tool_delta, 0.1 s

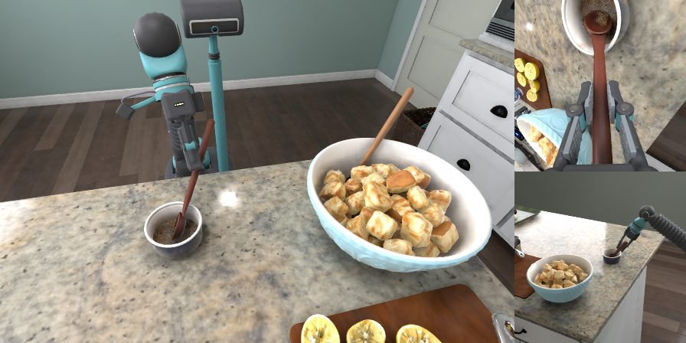R -120 356 424, 24 85 -47, -33 52 79, 16. Camera 1401, 1 67 75, 100 -2 0

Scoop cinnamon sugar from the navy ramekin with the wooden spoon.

R513504498499500500484
